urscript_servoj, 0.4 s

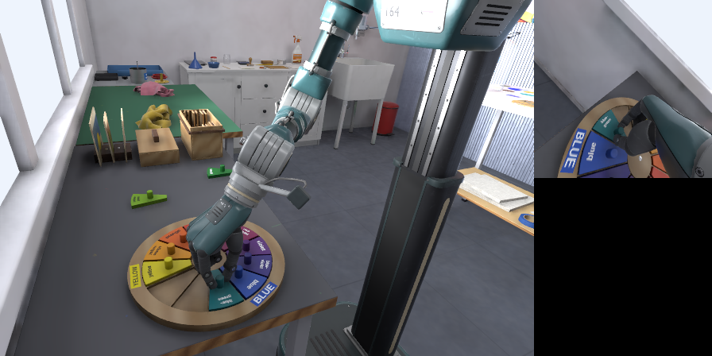R joints 15 10 -51 94 -5 -66 43, 463 78 34, -1 3 -100, 98 22 -1, 4, tips 15 32 125, 16 58 126, 7 45 63, -10 43 56, -22 41 51. Torso joints 842. Base. Camera 573 451 425, -40 -79 -46, -90 42 6
servoj([0.2608, 0.1751, -0.8909, 1.6326, -0.0855, -1.1521, 0.7477])
rq_move(245)
set_thumb([0.015, 0.032, 0.125])
set_index([0.016, 0.058, 0.126])
set_middle([0.007, 0.045, 0.063])
set_ring([-0.010, 0.043, 0.056])
set_little([-0.022, 0.041, 0.051])
set_torso([0.842])
set_base([0.000, 0.000, 0.0000])

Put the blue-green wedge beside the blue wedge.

servoj([0.2604, 0.1751, -0.8912, 1.6303, -0.0854, -1.1511, 0.7478])
rq_move(222)
set_thumb([0.015, 0.026, 0.124])
set_index([0.015, 0.067, 0.125])
set_middle([0.007, 0.044, 0.067])
set_ring([-0.010, 0.041, 0.060])
set_little([-0.022, 0.041, 0.053])
